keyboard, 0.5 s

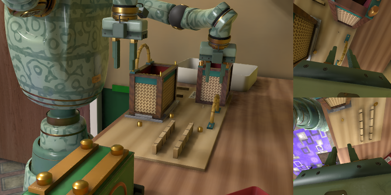R -54 189 874, 0 100 2, 94 1 -33, 34. L 234 268 1062, 3 97 25, 98 2 -19, 34. Base. Camera 406, 1 31 95, 100 -3 0

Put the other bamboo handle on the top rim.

R> a2 f4 s6 L> d10 f12 s19 i2 e7
